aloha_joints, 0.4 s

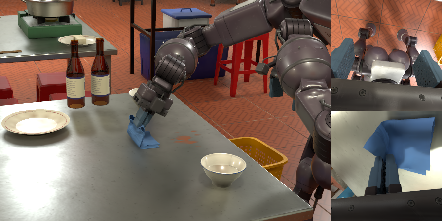R joints 87 58 -47 104 -144 79 -27, 810 -177 680, 50 -3 -87, -87 3 -50, 3. L joints 98 46 -51 144 78 -115 111, 490 64 801, 0 0 -100, 0 -100 0, 94. Torso joints 27. Camera 1309 1191 1273, -36 -86 -36, -93 38 3
[1.717, 0.804, -0.886, 2.510, 1.369, -2.011, 1.941, 1.00, 1.521, 1.010, -0.827, 1.813, -2.507, 1.384, -0.467, 0.04, 0.027]

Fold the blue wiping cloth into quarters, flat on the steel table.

[1.716, 0.806, -0.886, 2.510, 1.368, -2.010, 1.940, 1.00, 1.435, 1.027, -0.849, 1.915, -2.689, 1.336, -0.370, 0.00, 0.027]
